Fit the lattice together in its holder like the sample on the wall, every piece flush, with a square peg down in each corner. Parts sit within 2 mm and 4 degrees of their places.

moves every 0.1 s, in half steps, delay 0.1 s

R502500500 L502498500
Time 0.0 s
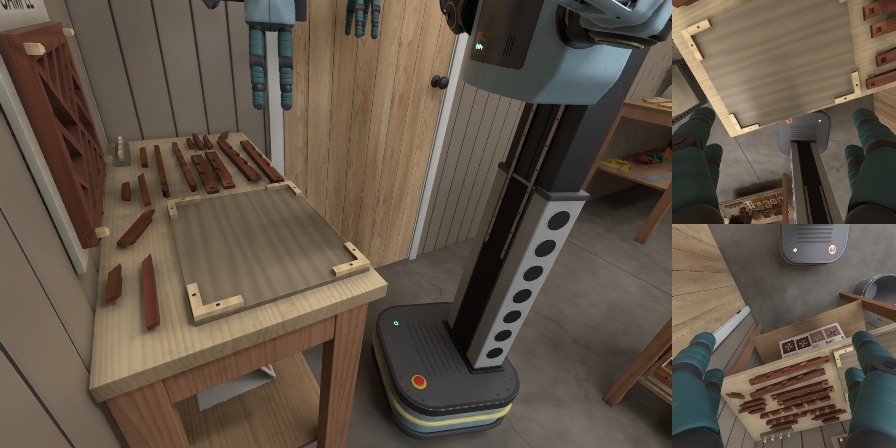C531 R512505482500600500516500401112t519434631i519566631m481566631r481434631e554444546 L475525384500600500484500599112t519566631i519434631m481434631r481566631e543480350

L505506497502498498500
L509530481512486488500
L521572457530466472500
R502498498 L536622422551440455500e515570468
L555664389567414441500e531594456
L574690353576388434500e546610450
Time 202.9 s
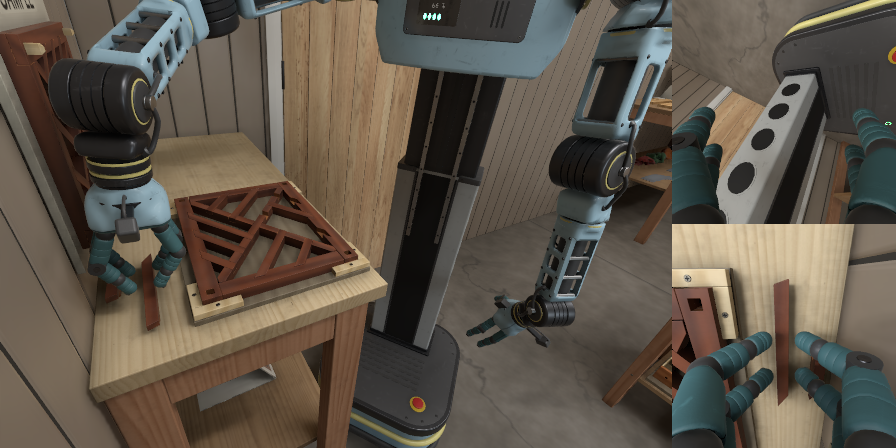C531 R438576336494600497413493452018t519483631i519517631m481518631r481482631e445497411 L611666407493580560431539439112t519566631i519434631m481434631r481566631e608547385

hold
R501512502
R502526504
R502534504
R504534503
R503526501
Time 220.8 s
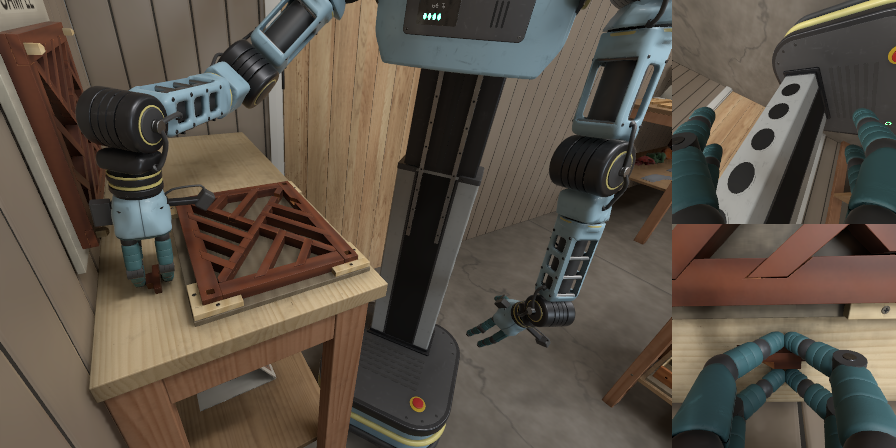C531 R435584345493600497548500412000t519494631i519507631m481507630r481494630e457526421 L611666407493580560431539439112t519566631i519434631m481434631r481566631e608547385

R510500506
R507498505i500497498
hold
R501490502
R501480502
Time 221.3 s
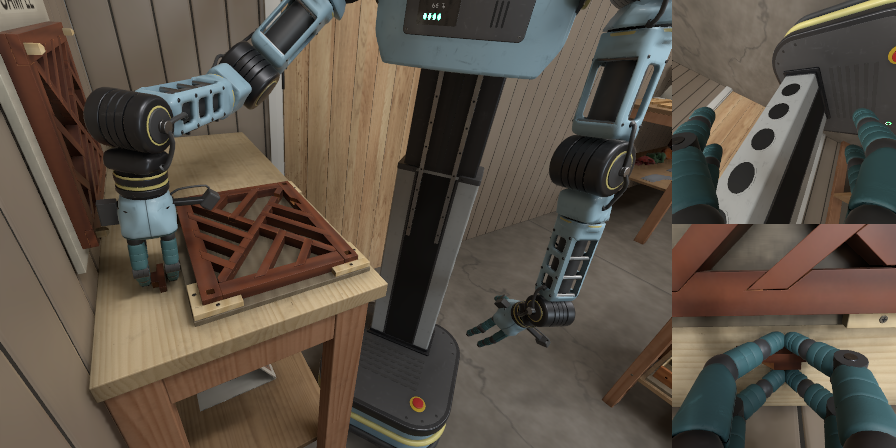C531 R437584346493600497548500412000t519494631i519507630m481507630r481494630e457526423 L611666407493580560431539439112t519566631i519434631m481434631r481566631e608547385

R501466502497500504500t500501499
R501458502496500506500
R501466502
hold
Rt500502499
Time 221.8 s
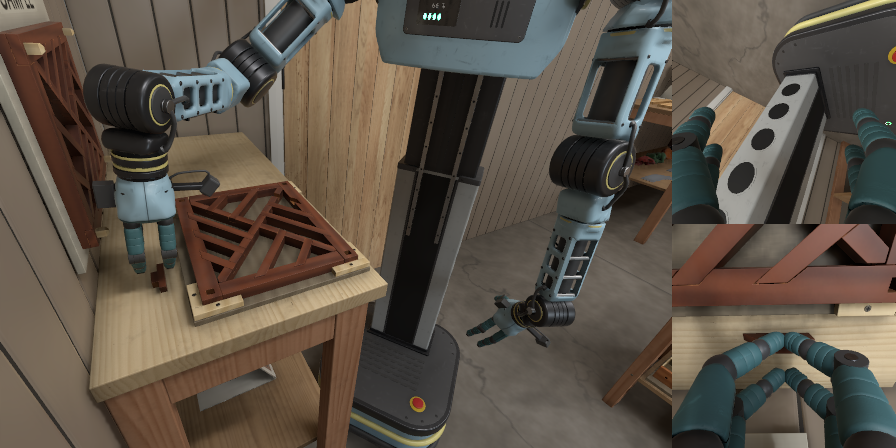C531 R436578346491599495547500412000t519494630i519507630m481507630r481494630e455526424 L611666407493580560431539439112t519566631i519434631m481434631r481566631e608547385

hold
hold
R512488507500486500500r500503499
R521476512500466500500t500497500i500501499m500502499r500498499
R527472516501436502500t500489501i500509501m500510501r500489501
R528474517501410502500t500485501i500515501m500515501r500484501
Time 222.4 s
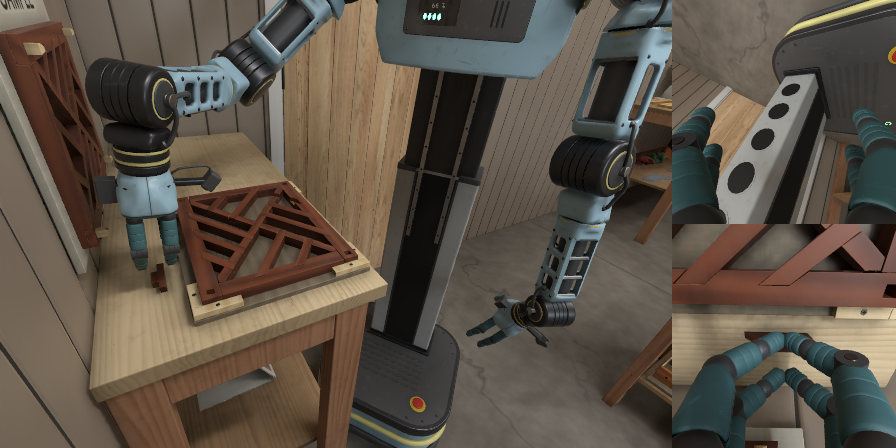C531 R438576346491599495553500415000t519493630i519507630m481507630r481494630e455525425 L611666407493580560431539439112t519566631i519434631m481434631r481566631e608547385

R530482517502392504500m500513501r500486501
R530490517502384504500m500508500
R528496517501382506500t500498500i500503500m500503500r500497500
R527498516499380507500
R525498515497380508500t500501500i500499500m500499500r500501500
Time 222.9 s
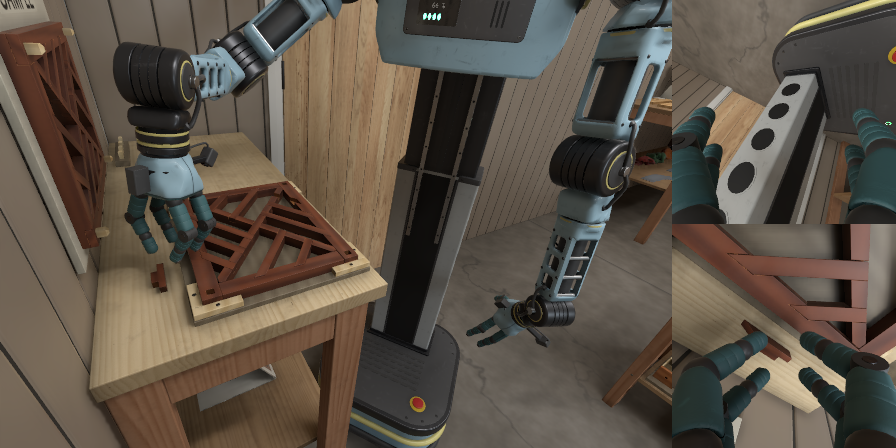C531 R444573349493599489596503472026t519479631i519521631m481522631r481479631e449523432 L611666407493580560431539439112t519566631i519434631m481434631r481566631e608547385

R522496514498380510500
R519496513496382511500
R519496511495382513500m500499500
R517496507494382514500t500501500i500499500m500499500r500501500
R514496506494380516500
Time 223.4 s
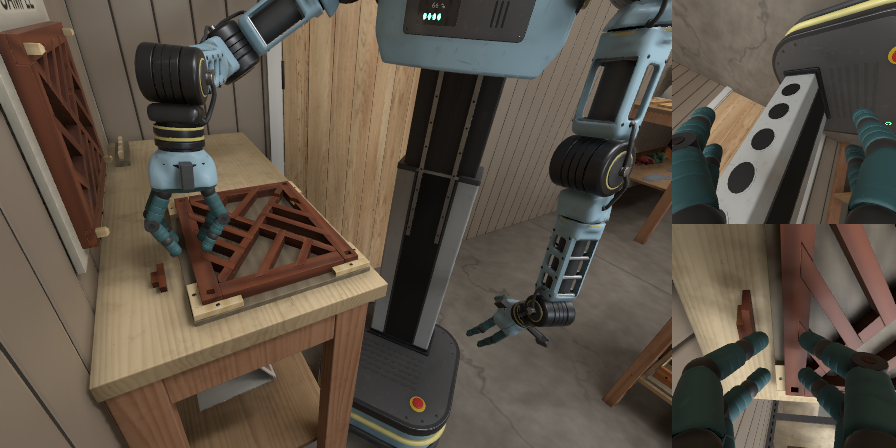C531 R448573352498599483579512561025t519480631i519520631m481521631r481480631e444517438 L611666407493580560431539439112t519566631i519434631m481434631r481566631e608547385

R509496505493380517500
R507498505491382518500
R504496503490382520500
R503496501488382521500
R499496498487382524500
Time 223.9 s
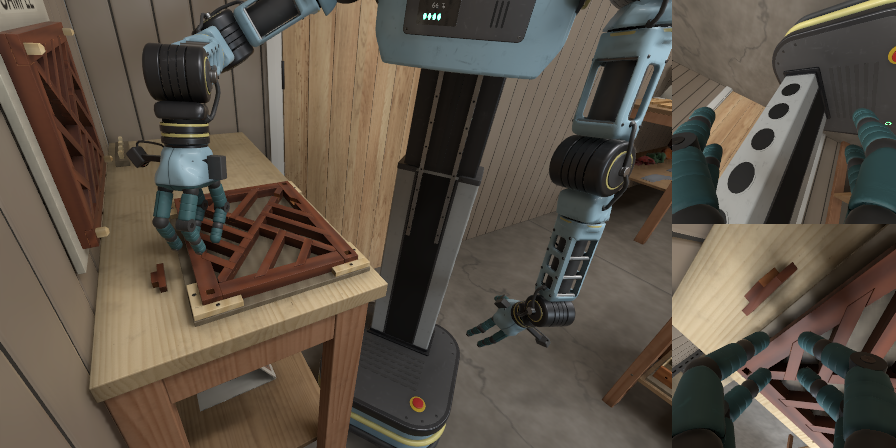C531 R450572352502597477504522597023t519480631i519520631m481520631r481480631e441513441 L611666407493580560431539439112t519566631i519434631m481434631r481566631e608547385

R496498497487384524500
R494498496486384527500
R489496496486384527500
R488496494484384527500
R486496494483384530500
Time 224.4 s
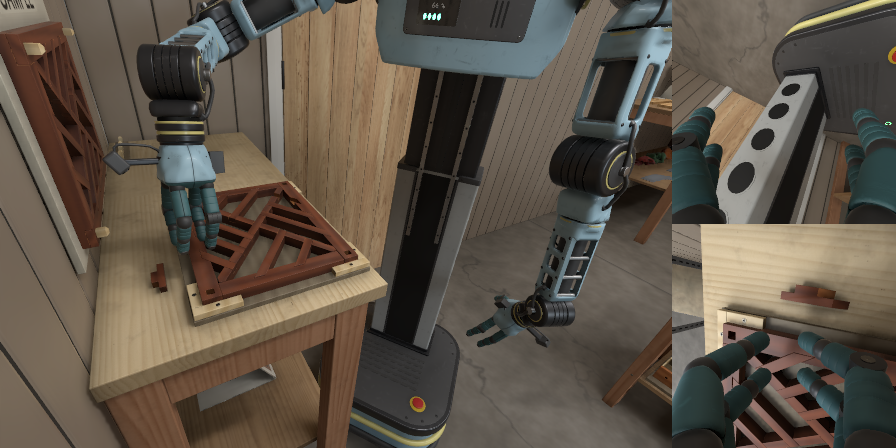C531 R449572351506596472434524571023t519480631i519520631m481520631r481480631e439510442 L611666407493580560431539439112t519566631i519434631m481434631r481566631e608547385

R484496490482384531500
R484498490481386534500
R481502489481388534500
R480510490481392534500
R477518489483412528500
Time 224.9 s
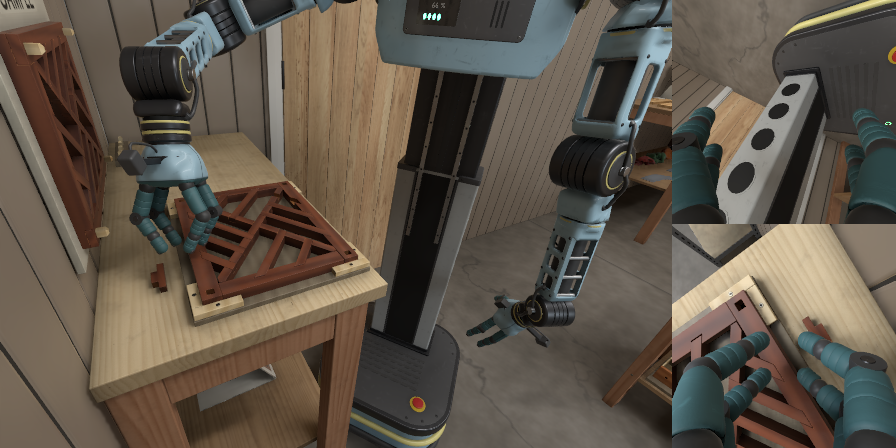C531 R446572349510594467400509496023t519480631i519520631m481520631r481480631e438507443 L611666407493580560431539439112t519566631i519434631m481434631r481566631e608547385

R479524488486434522500
R485520492491462513500
hold
hold
hold
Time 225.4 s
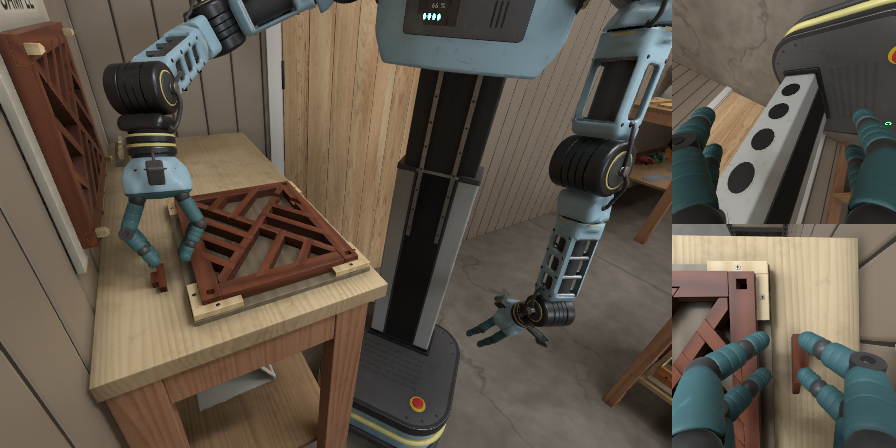C531 R442576347512592464412493453023t519480631i519520631m481520631r481480631e438508442 L611666407493580560431539439112t519566631i519434631m481434631r481566631e608547385

hold
R494502496
R485506492502500499500
R481514489
R482520491
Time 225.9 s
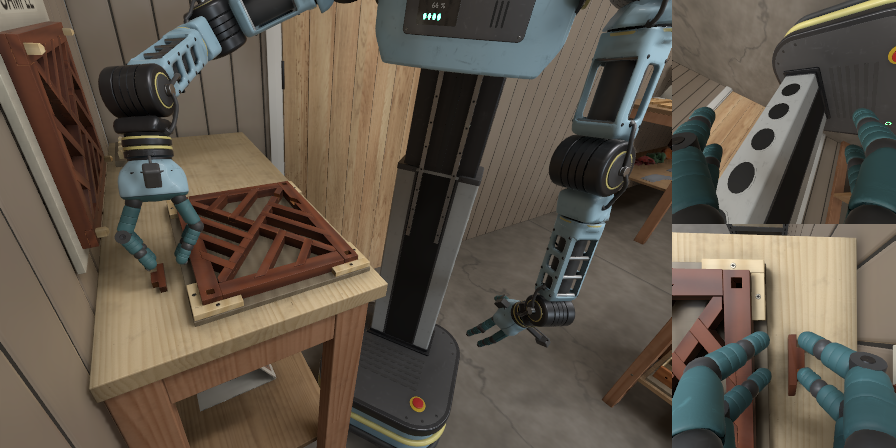C531 R440576346512592464412493453023t519480631i519520631m481520631r481480631e438508441 L611666407493580560431539439112t519566631i519434631m481434631r481566631e608547385

R487526491
R488528494
R494524496
R497518499t500505500i500495500m500495500r500505500
R500510500
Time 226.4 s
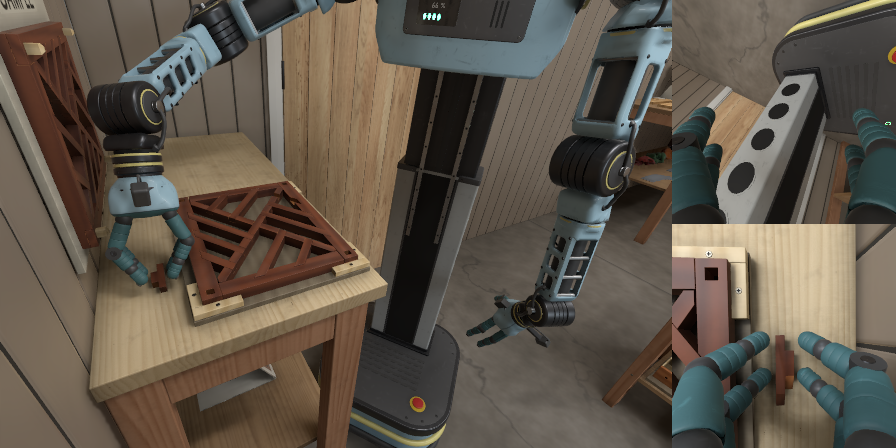C531 R437582344513593464412494452023t519480631i519520631m481520631r481480631e440510437 L611666407493580560431539439112t519566631i519434631m481434631r481566631e608547385

R501506502t500505500i500495500m500495500r500505500
Rt500506500i500495500m500495500r500505500
Rt500505500i500495500m500499500r500501500
Rt500506500i500495500
Rt500506500i500495500m500500499
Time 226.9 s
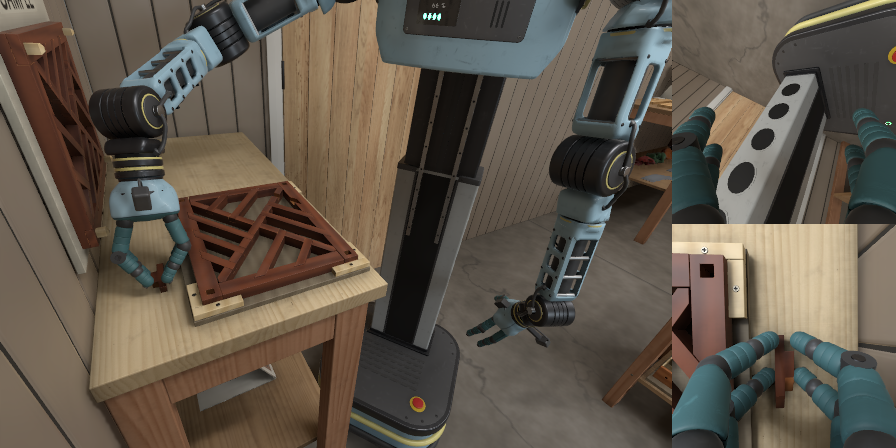C531 R437583344512593464412493453007t519489631i519512631m481516632r481485632e440511437 L611666407493580560431539439112t519566631i519434631m481434631r481566631e608547385

Rt500506500i500495500
Ri500495500
R501492502t500501499i500499499m500498499r500502499
R503484501t500504498i500495497m500493498r500507498
R506472504t500503498r500506498
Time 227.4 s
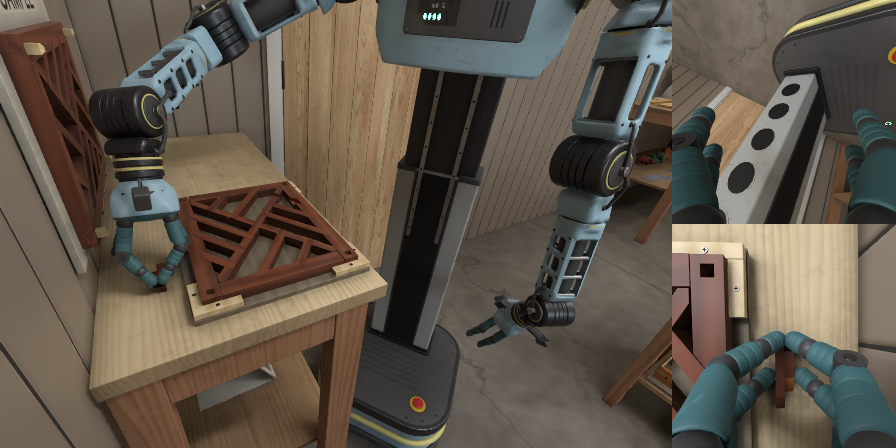C531 R437583344512593464412493453000t519494631i519508631m481517631r481485631e440511437 L611666407493580560431539439112t519566631i519434631m481434631r481566631e608547385

R512464507t500506497i500490496m500489496r500511496
R516462510t500502499i500496499m500495499r500505499
R518468509r500505498
R512478506
Ri500496498
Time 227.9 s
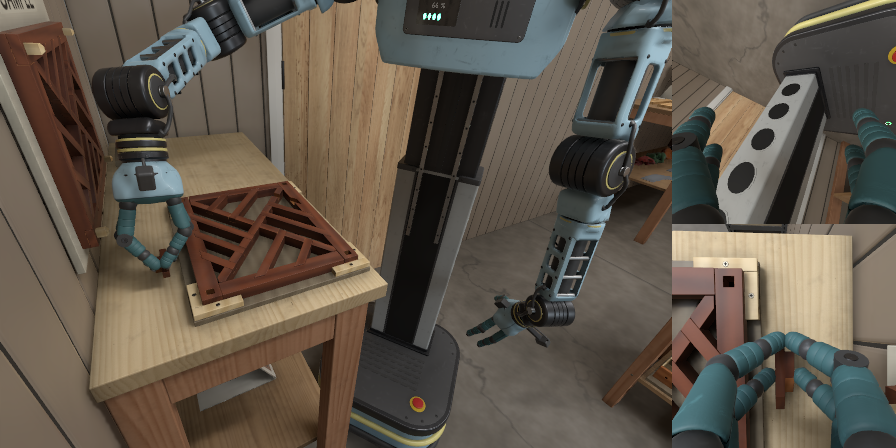C531 R439576346512593464412493453000t519495631i519508631m481516631r481485631e439508440 L611666407493580560431539439112t519566631i519434631m481434631r481566631e608547385

R503496501
Rm500494498
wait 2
R503478512502512495500i500497498
R502458523507528488500
R501450544514554478500
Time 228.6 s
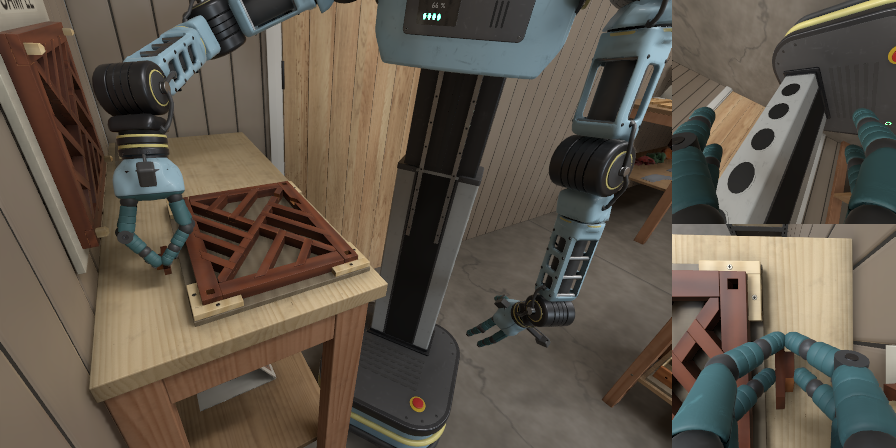C531 R440574346512593464411495455000t519495631i519508630m481516631r481485631e438507442 L611666407493580560431539439112t519566631i519434631m481434631r481566631e608547385

R501458562520576468500i500497499
R500474578525592464500
R500490587528600462500
R500500593530602461500
R502504597531604463500
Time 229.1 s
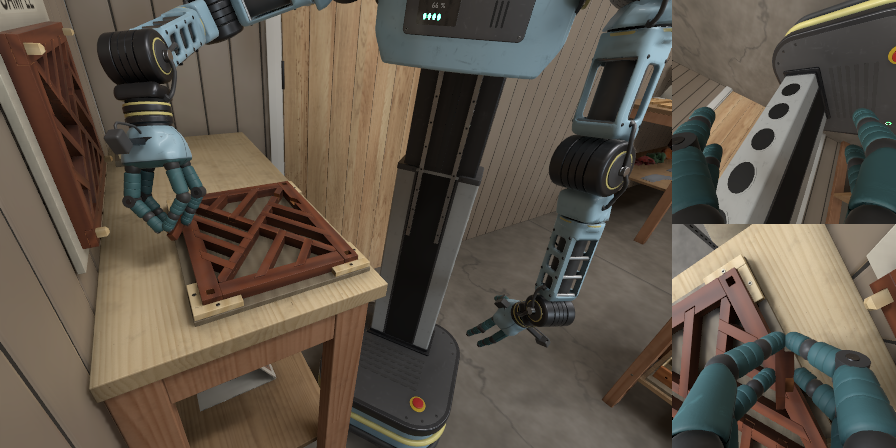C531 R439568360515594470402519511000t519495631i519508630m481516631r481485631e435500453 L611666407493580560431539439112t519566631i519434631m481434631r481566631e608547385

R504506600532604465500
R505506602533606467500i500496498
R506506604535606467500
R509506607536606469500
R512506608535606472500i500496499
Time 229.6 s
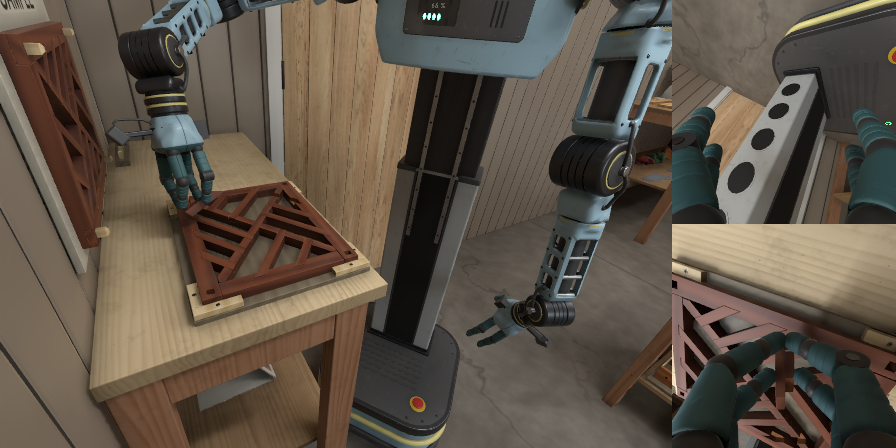C531 R440569379518596478438529573000t519495631i519508630m481516631r481485631e435492463 L611666407493580560431539439112t519566631i519434631m481434631r481566631e608547385

R514506608536606474500
R517504609538608477500
R521502612541608478500
R522500611541608480500
R525500612540606481500
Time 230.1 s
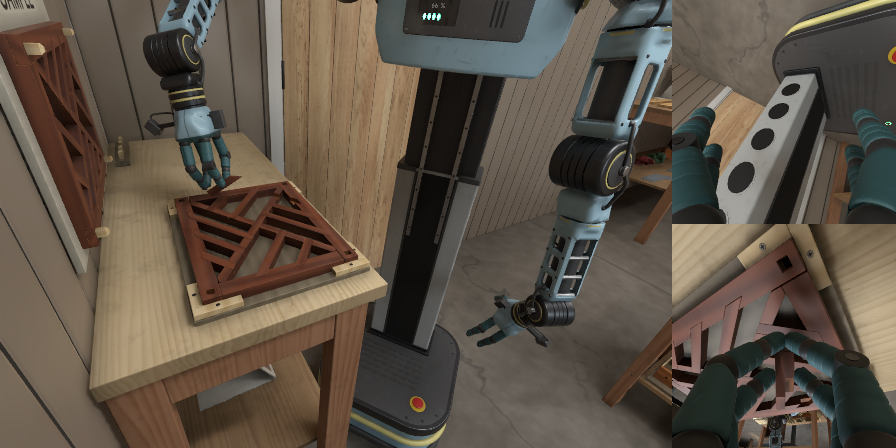C531 R442570401522597487511511599000t519495631i519508631m481516631r481485631e437477472 L611666407493580560431539439112t519566631i519434631m481434631r481566631e608547385

R528500609541606485500
R530498608542606486500i500497498
R532496604543606488500
R534494603544606490500
R535494601545606492500
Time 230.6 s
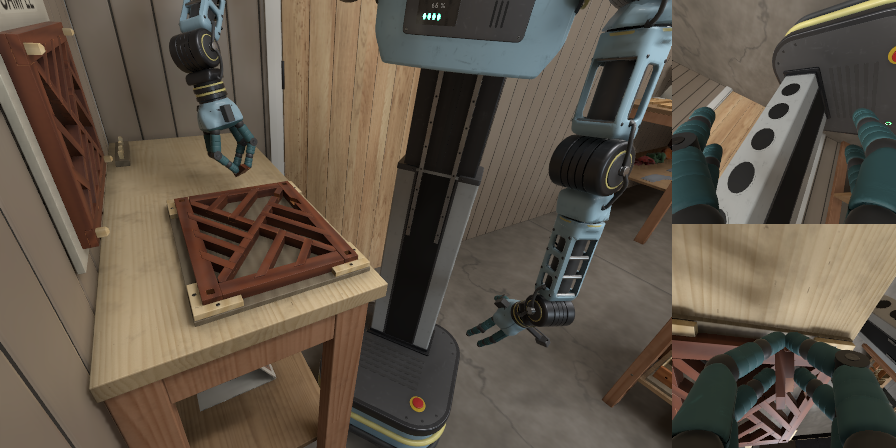C531 R448570425527596497580480556000t519495631i519508630m481516631r481485631e442459477 L611666407493580560431539439112t519566631i519434631m481434631r481566631e608547385

R536494598546606494500
R535492596547606495500
R535492592547604497500e520456495
R535492587549604501500e516460492 Le500500500
R534494584548602503500
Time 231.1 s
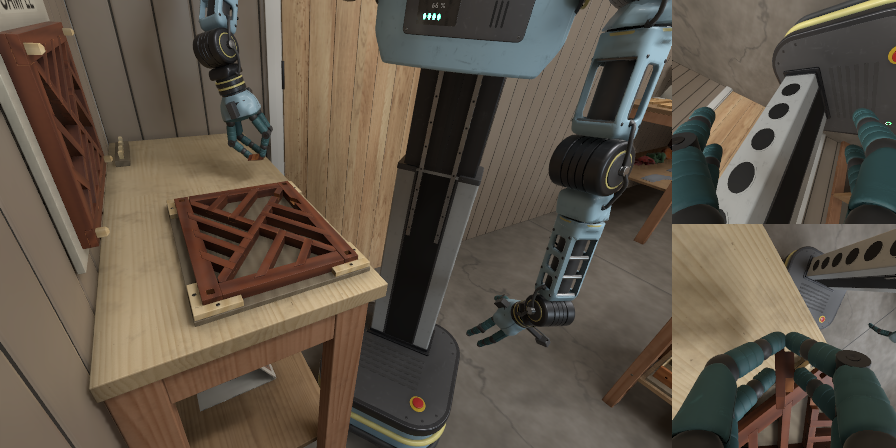C531 R455569445531595505593471478000t519495631i519508630m481516631r481485631e447448477 L611666407493580560431539439112t519566631i519434631m481434631r481566631e607547385

R534504579549602505500
R531518574547598506500
R526536559540580505500
R518548542530560503500
R509552524519534502500
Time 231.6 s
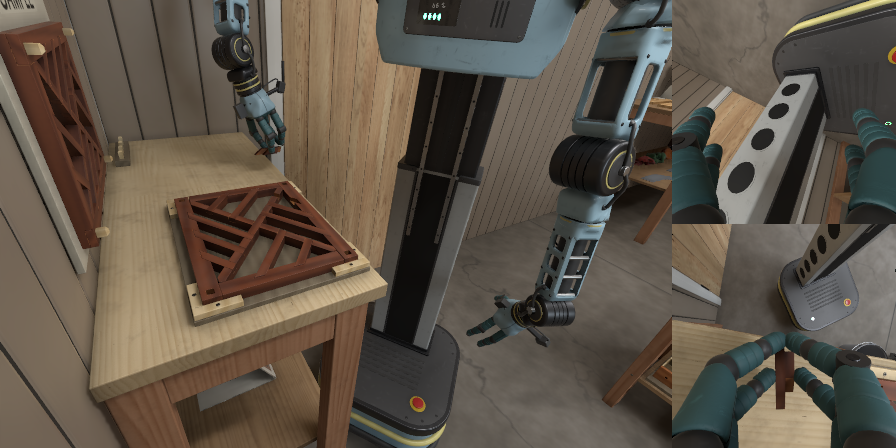C531 R462572460535593513557491418000t519495631i519508630m481516631r481485631e444448472 L611666407493580559431539439112t519566631i519434631m481434631r481566631e608547385

R505546511
R502538504
R503532501
R503524501
R502518499i500496499
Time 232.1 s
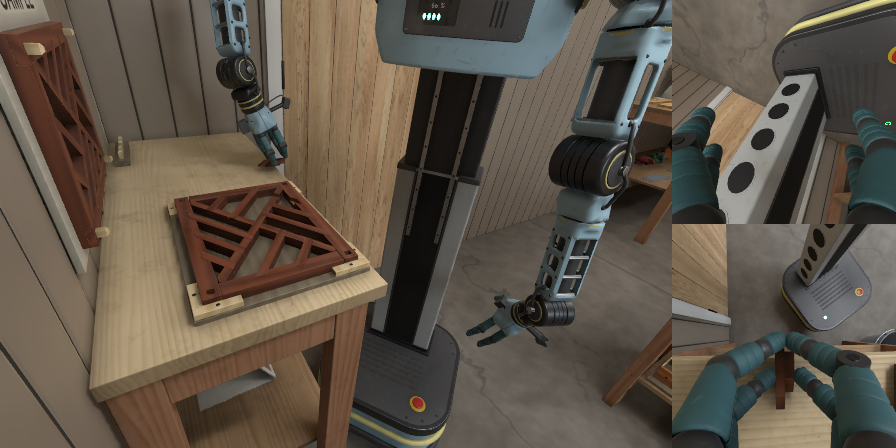C531 R462581463536592515548496412000t519495631i519508630m481516631r481485631e440457471 L611666407493580559431539439112t519566631i519434631m481434631r481566631e608547385

R502510499
hold
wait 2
Rt500500499i500498499m500496499r500504499
Rt500494500i500504500m500499499r500501499
Rt500488500i500510500m500503500r500497500
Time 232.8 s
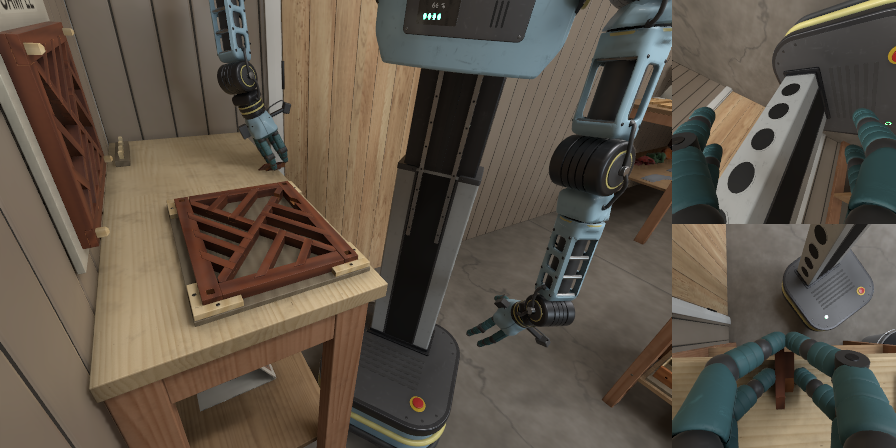C531 R462583462535592515548496412000t519495631i519508630m481516631r481485631e440458471 L611666407493580560431539439112t519566631i519434631m481434631r481566631e608547385

Rt500487501i500511501m500504500r500495500
hold
Rr500495501
Rr500495501
hold
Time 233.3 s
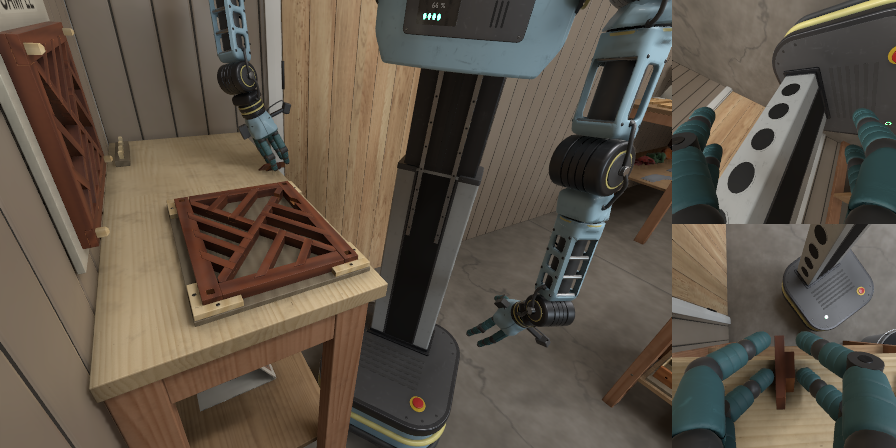C531 R462583462535592515548496412021t519481631i519518631m481520631r481482630e440458471 L611666407493580560431539439112t519566631i519434631m481434631r481566631e608547385

R501492502i500501500r500495501
R501474502
R503456501r500499501
R503442501r500502500
R504442500
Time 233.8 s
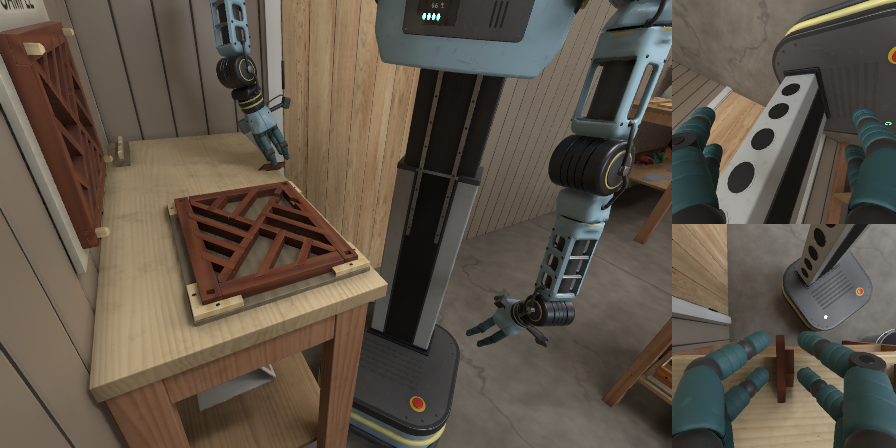C531 R462579463535592515548496412023t519480631i519519631m481520631r481478631e441455471 L611666407493580560431539439112t519566631i519434631m481434631r481566631e608547385

R503454501
R502472499
R502486499
hold
hold
